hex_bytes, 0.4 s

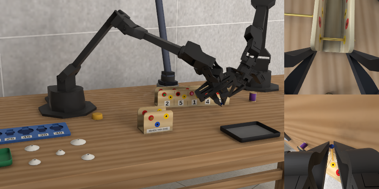R 299 364 1241, 36 80 48, -86 49 -17, 9. L 355 364 1384, -48 87 -11, -20 1 98, 60. Camera 404, 0 26 97, 100 -1 0

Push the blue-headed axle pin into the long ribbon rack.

77F7F27A9800800800FFF8008008008008008003F0
